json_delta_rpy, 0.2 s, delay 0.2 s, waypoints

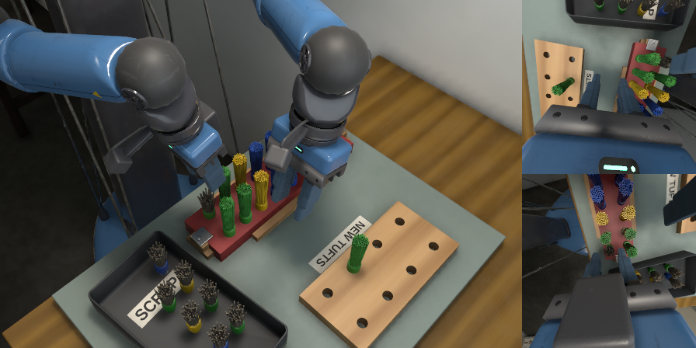R 311 -90 954, -1 24 -97, 100 3 0, 33. L 430 -32 950, 0 -24 -97, -100 -3 0, 33. Base. Camera 717 -353 1549, -46 42 -78, 68 74 0

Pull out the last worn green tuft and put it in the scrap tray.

{"right": {"position": {"x": -1.4, "y": 2.7, "z": -4.3}, "rotation": {"roll": 0.3, "pitch": 0.2, "yaw": -0.3}}, "left": {"position": {"x": -0.2, "y": -0.1, "z": 0.3}, "rotation": {"roll": -0.4, "pitch": -0.3, "yaw": 0.2}}, "base": {"forward": -0.1, "left": -0.1, "turn_left": 0.0}}
